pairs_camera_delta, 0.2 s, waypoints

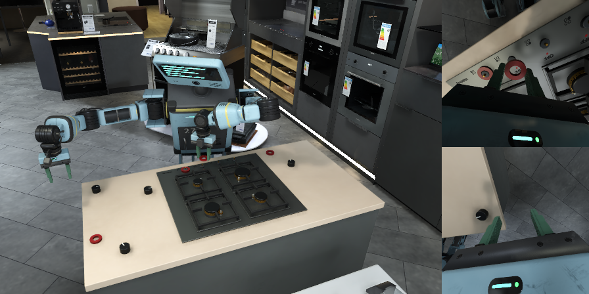R -677 129 1439, 0 87 50, -91 20 -35, 62. L -85 47 1693, 0 87 49, 93 18 -31, 42. Base. Camera 1812, 0 -87 -49

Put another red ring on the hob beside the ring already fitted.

R: position x=-10 y=+2 z=-7 rotation rx=-0.3 ry=-0.3 rz=+0.5 | L: position x=-11 y=+5 z=+10 rotation rx=+0.0 ry=-0.1 rz=+0.2 grip=-12 | base forward=+0 left=+0 turn_left=+0.0
